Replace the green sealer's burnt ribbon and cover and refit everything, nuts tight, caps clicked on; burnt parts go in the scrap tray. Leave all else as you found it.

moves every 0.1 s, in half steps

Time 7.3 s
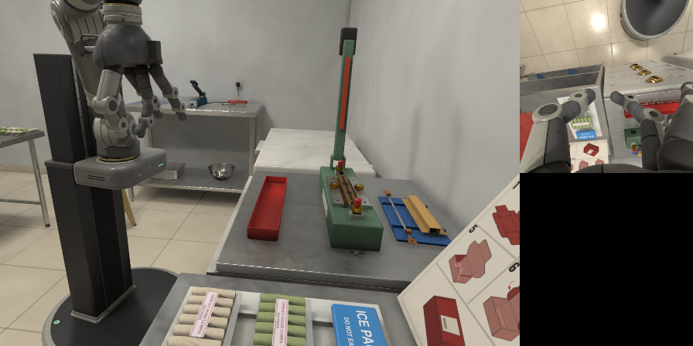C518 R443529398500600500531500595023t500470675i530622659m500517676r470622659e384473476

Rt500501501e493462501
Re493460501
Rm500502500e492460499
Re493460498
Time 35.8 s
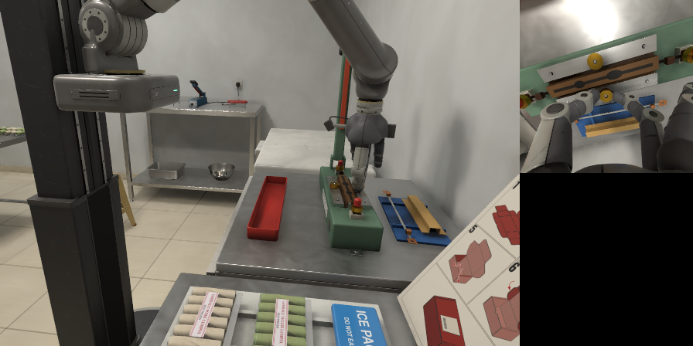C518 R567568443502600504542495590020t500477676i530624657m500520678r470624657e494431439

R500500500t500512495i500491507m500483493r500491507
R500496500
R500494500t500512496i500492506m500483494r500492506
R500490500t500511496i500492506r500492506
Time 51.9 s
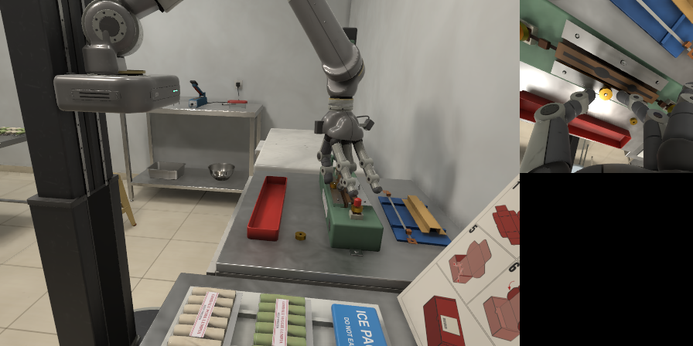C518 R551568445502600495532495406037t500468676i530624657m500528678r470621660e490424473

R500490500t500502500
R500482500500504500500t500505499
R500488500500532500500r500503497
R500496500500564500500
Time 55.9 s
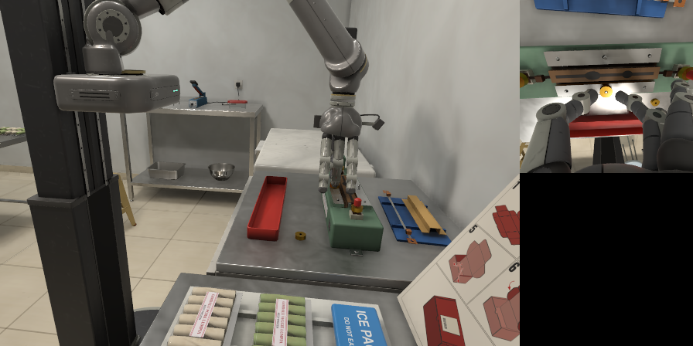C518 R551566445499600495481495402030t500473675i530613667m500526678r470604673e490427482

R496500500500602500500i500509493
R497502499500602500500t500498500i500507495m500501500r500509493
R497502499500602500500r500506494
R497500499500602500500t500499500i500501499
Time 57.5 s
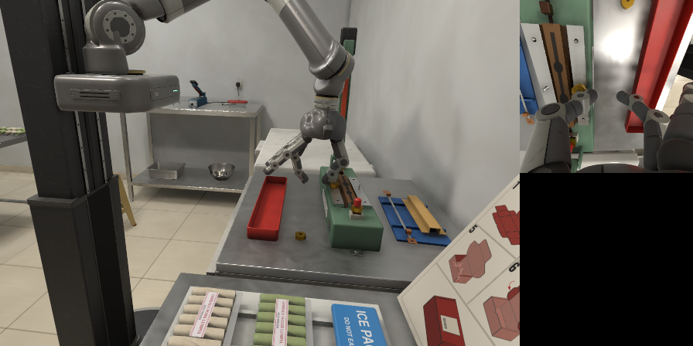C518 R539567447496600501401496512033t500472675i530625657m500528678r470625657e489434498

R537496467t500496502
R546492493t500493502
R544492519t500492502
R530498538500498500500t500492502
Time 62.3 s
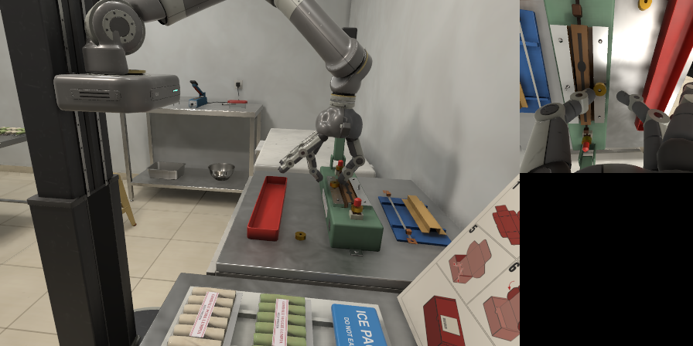C518 R548566448495600501401495512037t500468676i530625657m500528678r470625657e491438499

R465506519
R460506497t500501500
R462504475
R475504457t500503499
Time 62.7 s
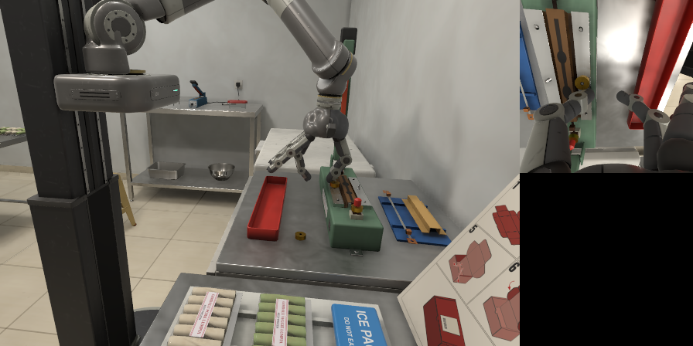C518 R542567451496600501401495511038t500467676i530625657m500528678r470625657e488435501

R499502444t500501500
R523500454
R541496476t500495501
R547492502t500493502
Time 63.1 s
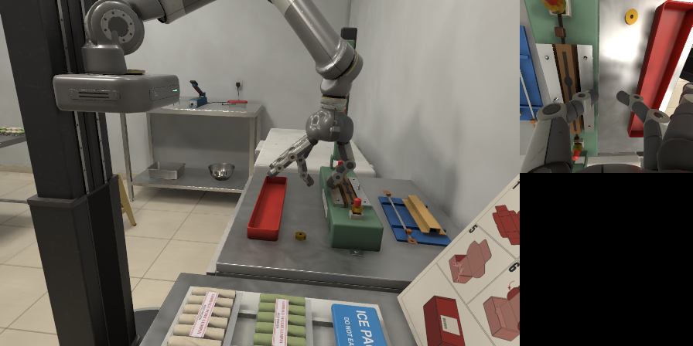C518 R543567441495600501401495513031t500474675i530625657m500528678r470625657e492437496

R541494526t500492502
R533496532
R524494519t500496501
R517490502500478500500t500502499m500497499r500499500
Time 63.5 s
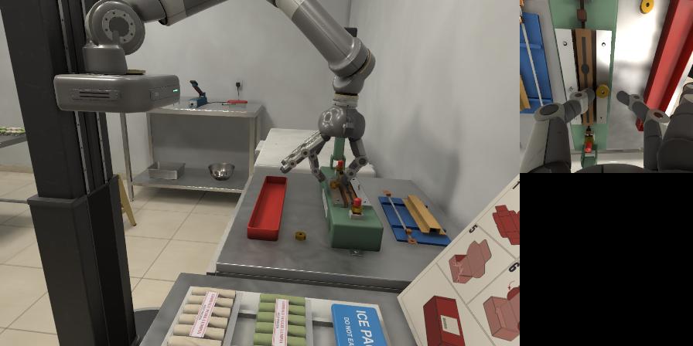C518 R550565446495600501401495512038t500467676i530625657m500528678r470625657e492439497

R507494496500436500500t500512497i500496503m500485496r500497503
R502498495500404500500t500504499i500499500m500496499r500500499
R501498497500394500500t500513496i500496503m500484495r500496504
R500498500500392500500t500498501i500503498m500507502r500501499
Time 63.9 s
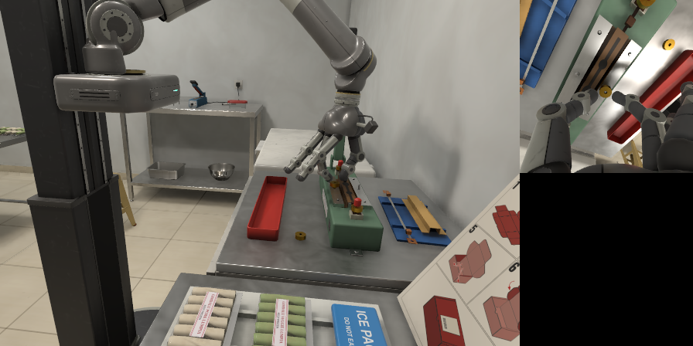C518 R551564445495600498408494460023t500473675i530622659m500520676r470623659e492433491

R500498500500392500500m500508503
R500500500500412500500r500504496
R500500500500456500500
Rr500503497
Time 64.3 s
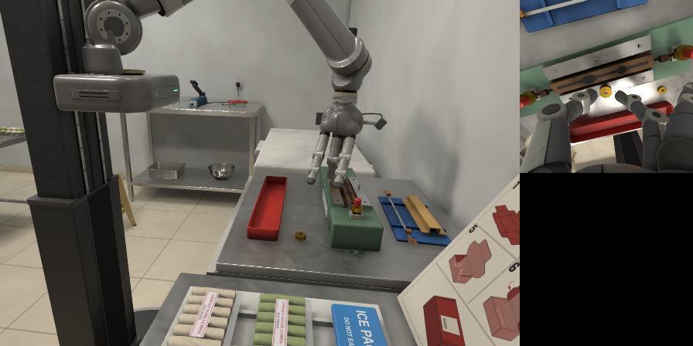C518 R552564445498600495458494410030t500472676i530625657m500526678r470622660e491428485

Rr500503497
R498500501
hold
hold
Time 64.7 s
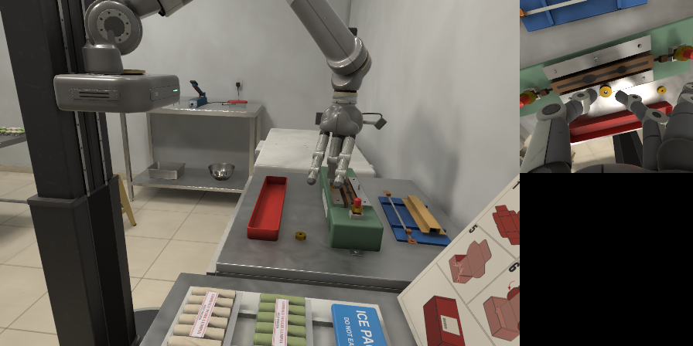C518 R551564445498600495457494410031t500472676i530625657m500526678r470621660e490428485

R500514500r500503497
R500524500t500504500m500496500r500504496
R500520500t500505500m500495500
R500510500m500495500
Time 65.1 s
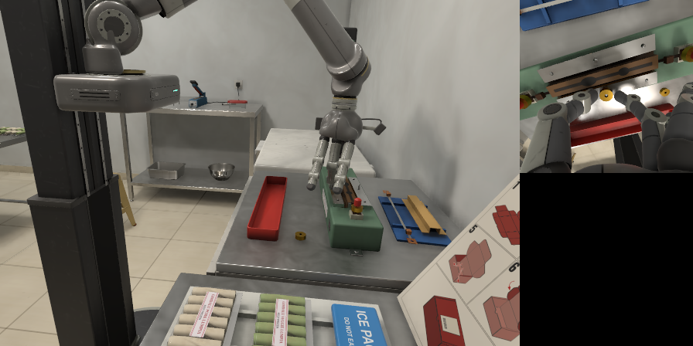C518 R551567445498600495457494410028t500473676i530625657m500524678r470620661e492430484

Rt500505500m500495500
R499502498t500505500m500499500
Rt500501500
Rt500503499i500499501m500492498r500504497
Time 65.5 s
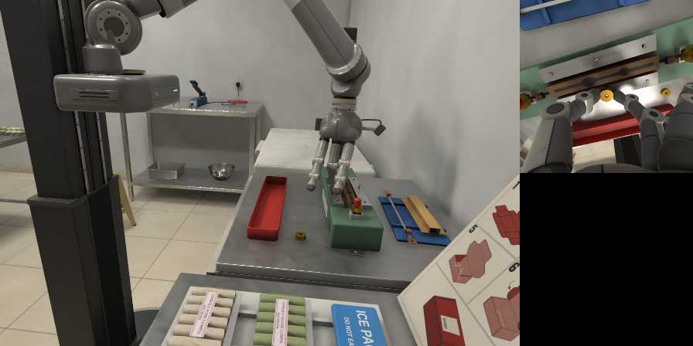C518 R552568445498600495457495410021t500477676i530625657m500522679r470620661e492430484

Rt500507497i500495504m500485494r500499500
Rt500511496i500491507m500481492r500495504
R499498498i500492506m500482493r500492506
R500496500i500492506r500492506
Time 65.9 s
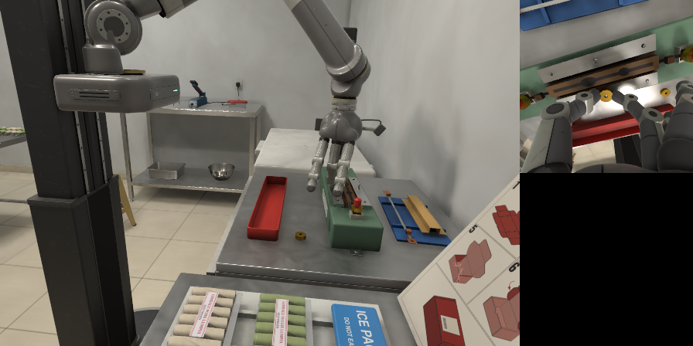C518 R551568445498600495457495410018t500478675i530617663m500519677r470617664e492430484

R500494500i500492505r500492506
R500490500i500492505r500492505
R500484500t500511496i500492505r500492505
R500480500i500492505r500493504
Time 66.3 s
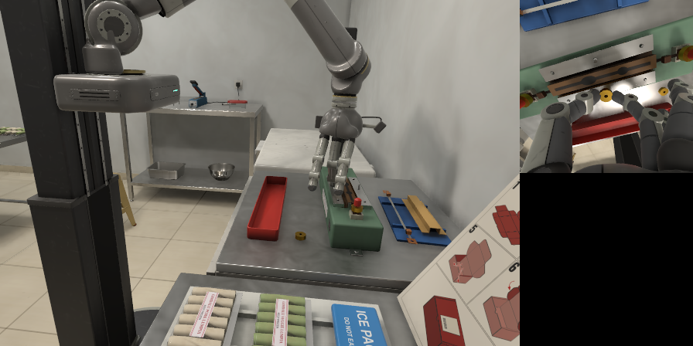C518 R551566445498600495457494410018t500478675i530607670m500519677r470606671e491429485

R500476500i500492505r500493504
R498470501501492502500i500491504r500494503
R492466498501462502500
R485466492502432499500i500495502r500497501
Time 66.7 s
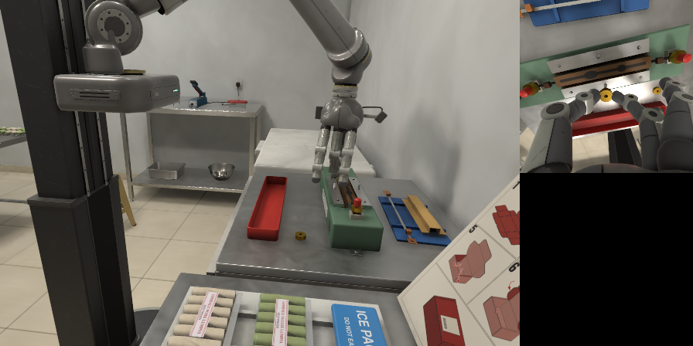C518 R551559445498600495469495405018t500478675i530596675m500519677r470599675e488424483

R477480492502412499500r500497501
R477492492501400502500r500496501
R478500493501398502500
R478500493503398501500
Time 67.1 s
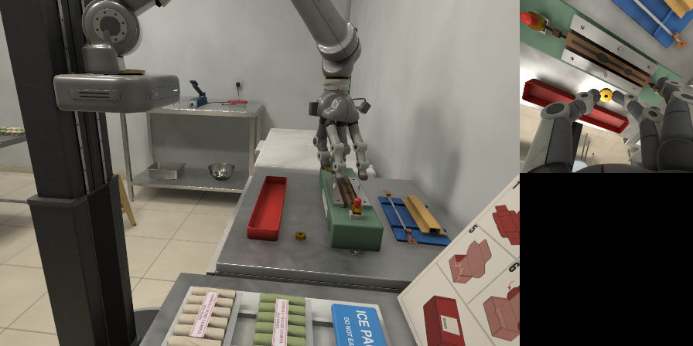C518 R546557443502600496541495409018t500478675i530595676m500519677r470594676e483415472

R476500490503398501500
R476498490501398502500
R477500492501396502500
R478500493501396502500
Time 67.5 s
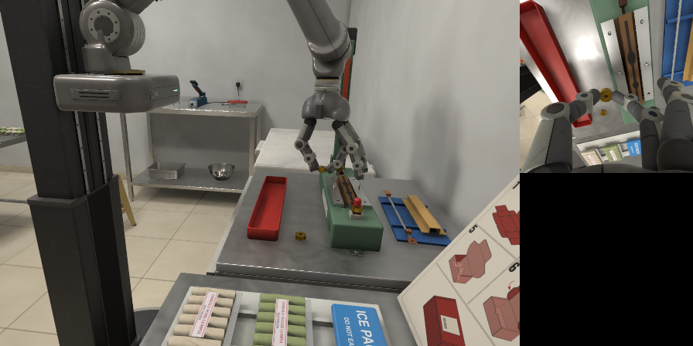C518 R541557441503600499594497466018t500478675i530594676m500519677r470594676e480410459

R477498492501398502500
R477500492501398502500
R477502492501398502500
R477504492501398502500
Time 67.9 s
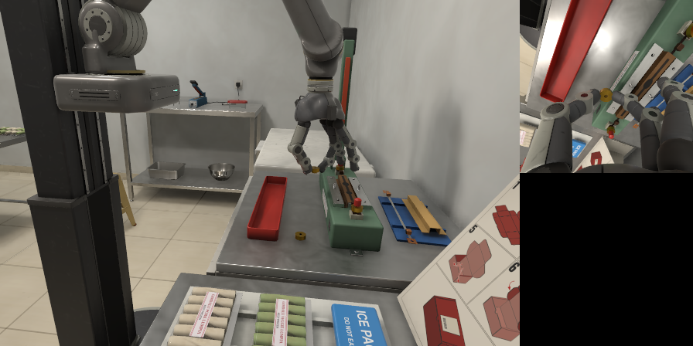C518 R537557440503600501594497534018t500478675i530594676m500519677r470594676e476408447

R477508492500398500500
R480516493500400500500
R481536494498412501500
R486554494498430501500
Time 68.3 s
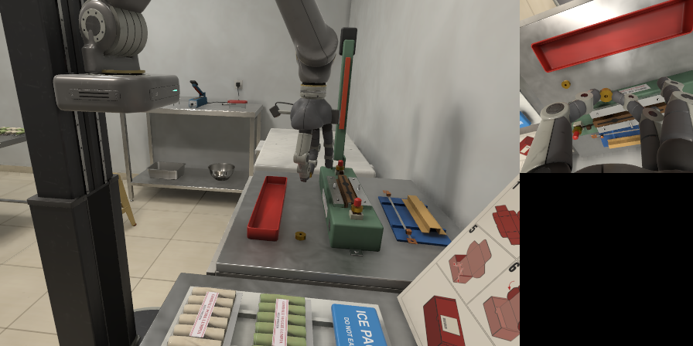C518 R531561438501600502536498593018t500478675i530594676m500519677r470594676e476410437

R492566498500462500500
R498572501
R500576500500500500500
R500572500
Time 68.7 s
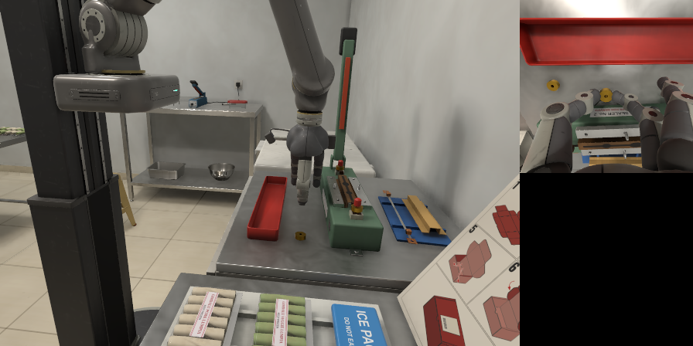C518 R530577438500600502520498598018t500478675i530594676m500519677r470594676e485420434

R500552500
R499530498499500498500t500508497m500488496
R497512499t500502499m500497499
R498504501t500499500m500501500
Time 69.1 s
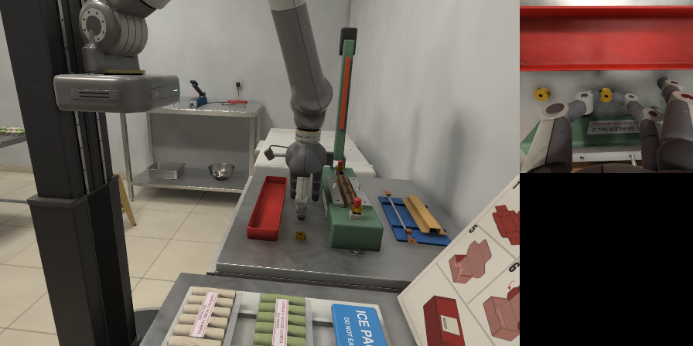C518 R530585438500600502520498598019t500478675i530594676m500520678r470594676e490426434

R501502502t500498500m500502500
Rt500497500m500503500
R500500500t500497500
Rt500497500i500502499r500502499
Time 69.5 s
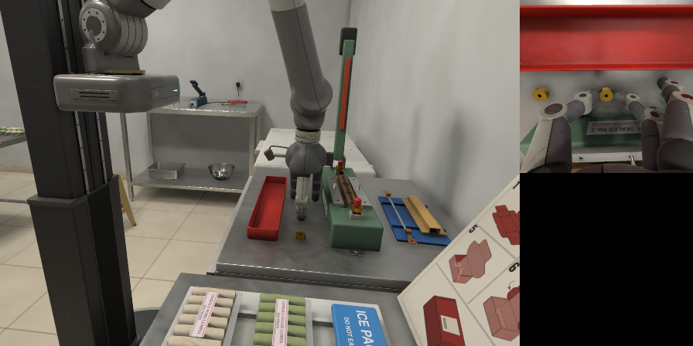C518 R530586438500600501520499598024t500475675i530594676m500523678r470594676e490426434

R500492500
R500458500t500498500
R500424500t500499500i500513493m500501500r500513494
R499408498i500517491r500520489
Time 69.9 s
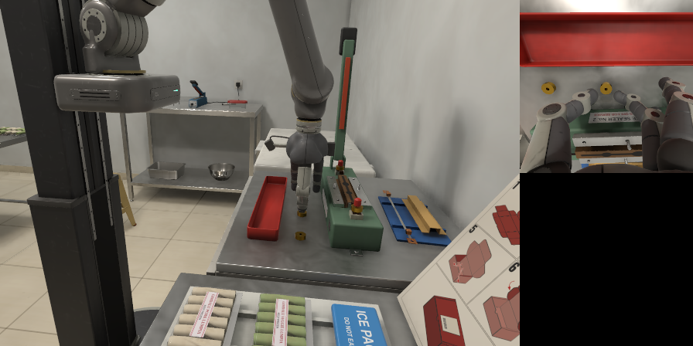C518 R531577438501600501520499598027t500473675i530599674m500524678r470599674e485420434

R504412500500506500500t500504500i500526483m500495500r500526483
R524420503499528503500m500495500e466458525
R548434504499552503500t500504500e489478538
R569464506497574504500t500500501
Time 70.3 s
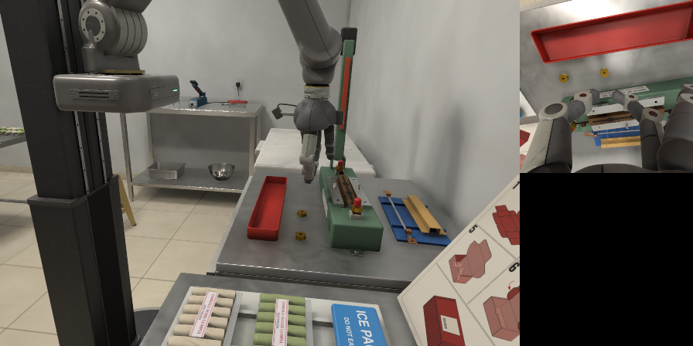C518 R536559438501600501540499592020t500476675i530624658m500520678r470624658e477410439

R582490506497590504500t500503499i500499500m500494498r500499500
R587502506497596504500t500502500i500500499m500499500r500501499
R584502505497596504500t500504499i500499501m500495498r500500499
R582500506497596504500t500499501i500502499m500502501r500503497
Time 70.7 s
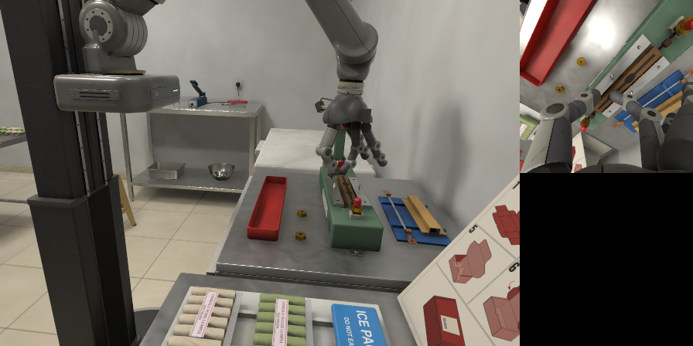C518 R552558439497600500586502551015t500478675i530623658m500517677r470622660e487419449

R580504505497590504500t500500501m500503501r500505496
R563528503498570501500r500505496
R539546502500544500500t500504500m500498500
R516534500500520500500t500503499m500496499r500499500
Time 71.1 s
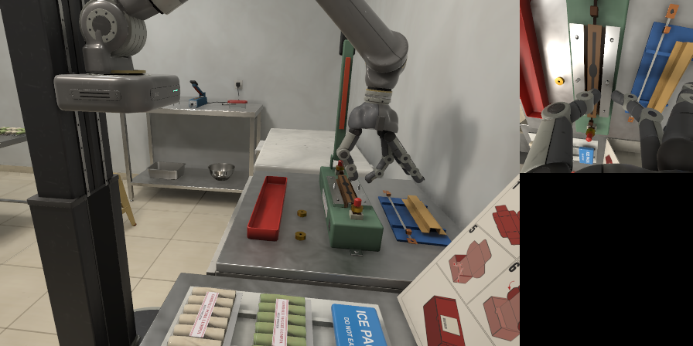C518 R568563440494600501599506490016t500479676i530624658m500518678r470624657e497431454

R504514500t500506498i500497502m500490497r500497502
R500504500t500502499i500501499m500498499r500502498
R497504499t500506499i500499500m500494498r500502498
Rt500500501i500504496m500500501r500506495
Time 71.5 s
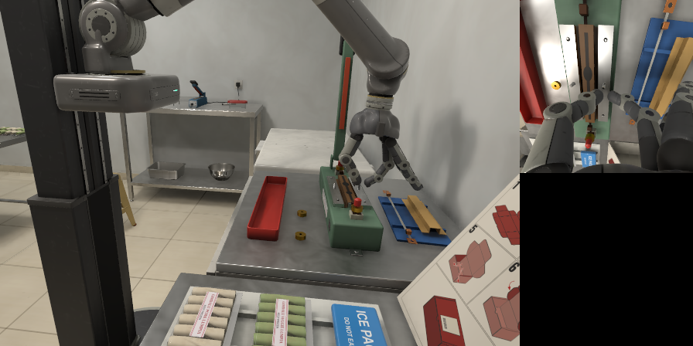C518 R568565440494600501599506487006t500483675i530620661m500512676r470619662e498433454

Rt500504499i500501499m500494498r500502498
Rt500498501i500505496m500505502r500505496
Rr500503497
Rr500503497
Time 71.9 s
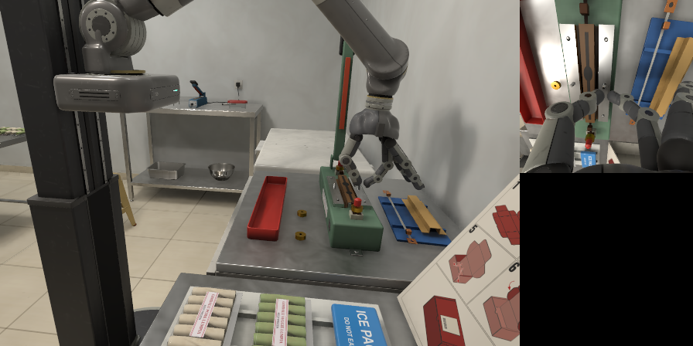C518 R568566440495600501599505488004t500484675i530620661m500511677r470623659e498433454

Ri500504496
hold
Ri500503497
R500502500i500504496
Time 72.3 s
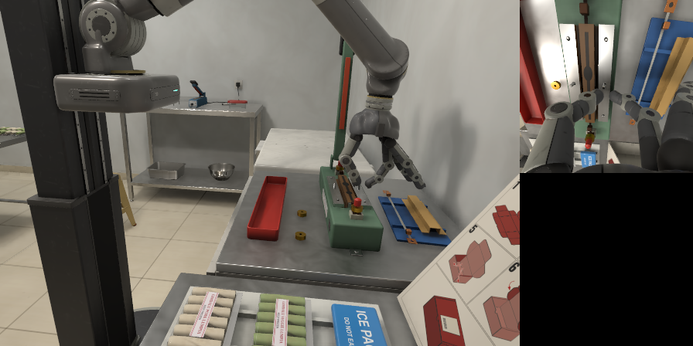C518 R568566440495600501599505488009t500483676i530622660m500515678r470625657e498433454

R502506499
R501512497
R499518498i500503497
R498518501t500505500m500496500
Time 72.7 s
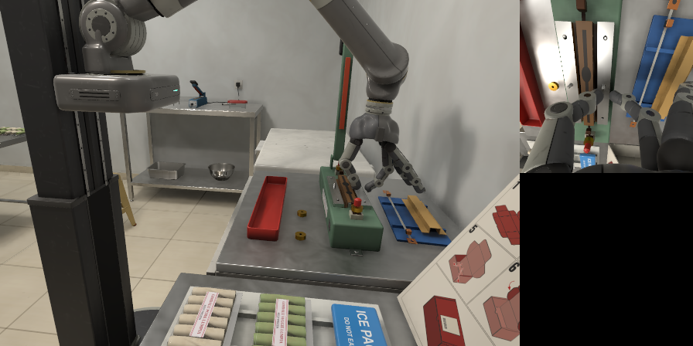C518 R568569440494600501599506488009t500483676i530621660m500515678r470625657e499435454

R498510501
Rt500499500m500495500
Rt500498500m500499500
Rt500514494i500502498m500479490r500496503
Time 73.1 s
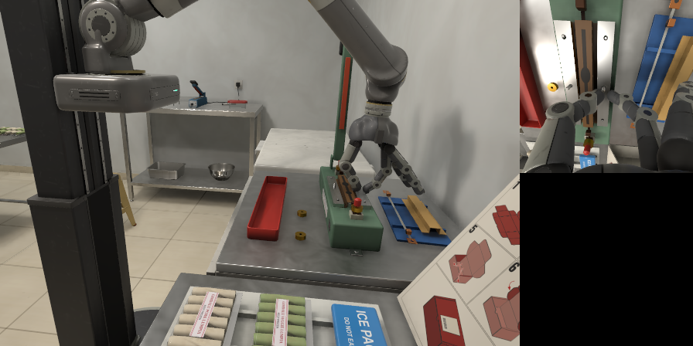C518 R568569440495600501599505488003t500485676i530621661m500511678r470625657e499435454

Rt500528486i500498501m500462476r500493506
Rt500537478i500495504m500452463r500492506
Rt500536478i500494505r500492506
Ri500495503r500492506
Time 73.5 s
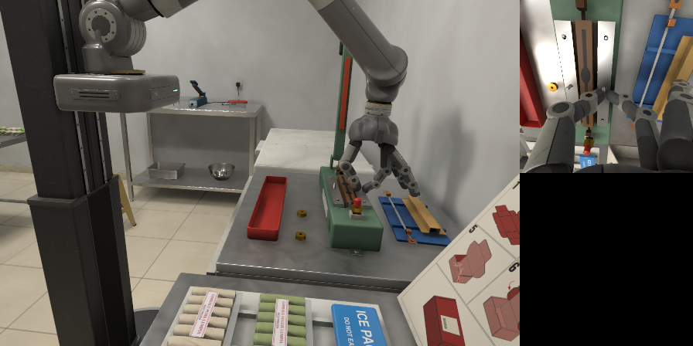C518 R568569440495600501599506488001t500485676i530613667m500510677r470616663e499435454

Ri500496502r500492505
Ri500496502r500492505
R500500500i500492505r500492505
R500498500i500492505r500492504
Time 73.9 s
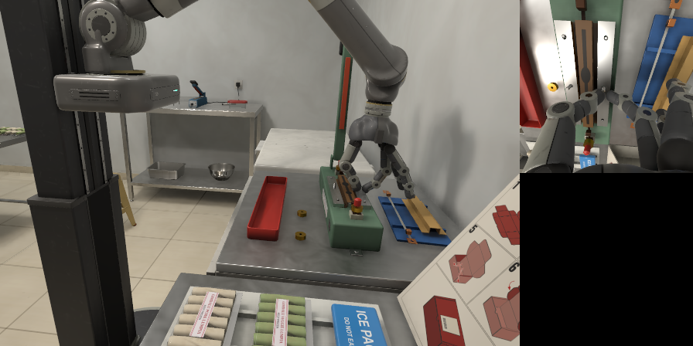C518 R568569440494600501599506488001t500485676i530607670m500510677r470606670e499435454

R500496500t500533481i500492504m500456469r500492504
R500492500t500528485i500493504m500462476r500491504
R500490500t500523489i500492504m500469482r500492504
R500490500t500518492m500476487r500494503
